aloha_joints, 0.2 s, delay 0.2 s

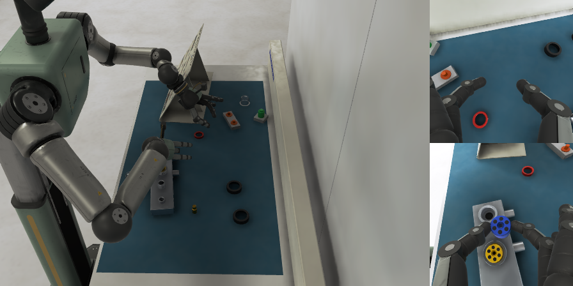R joints 47 36 -80 119 -43 -21 147, 360 93 1011, 3 72 -69, 100 -4 0, 27, tips 0 -24 145, 23 88 141, 0 21 146, -23 86 142. L joints -3 48 -8 127 -51 -44 164, 517 240 1044, 66 -24 -72, -34 -94 0, 46, tips 0 33 144, 23 -103 129, 0 -31 146, -23 -103 129. Torso joints 906. Base. Camera 583 -1103 2095, -3 75 -66, 100 2 -1
[-0.054, 0.836, -0.143, 2.219, -0.882, -0.769, 2.866, 0.36, 0.000, 0.033, 0.144, 0.023, -0.103, 0.129, 0.000, -0.031, 0.146, -0.023, -0.103, 0.129, 0.820, 0.620, -1.391, 2.070, -0.742, -0.360, 2.567, 0.22, 0.000, -0.024, 0.145, 0.023, 0.088, 0.141, 0.000, 0.021, 0.146, -0.023, 0.086, 0.142, 0.906, 0.000, 0.000, 0.000]

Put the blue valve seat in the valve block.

[-0.054, 0.836, -0.143, 2.218, -0.882, -0.769, 2.866, 0.37, 0.000, 0.033, 0.145, 0.023, -0.102, 0.129, 0.000, -0.032, 0.146, -0.023, -0.102, 0.129, 0.786, 0.568, -1.429, 2.047, -0.701, -0.356, 2.481, 0.10, 0.000, -0.019, 0.144, 0.023, 0.087, 0.141, 0.000, 0.014, 0.144, -0.023, 0.086, 0.142, 0.906, 0.000, 0.000, 0.000]
